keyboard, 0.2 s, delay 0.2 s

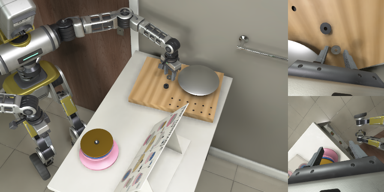R -424 1135 722, 1 100 0, -63 1 78, 82. L 129 1255 1177, 0 100 1, -61 -1 80, 48. Base. Camera 1307, -1 77 64, 100 1 0

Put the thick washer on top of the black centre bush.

L> f1 x30
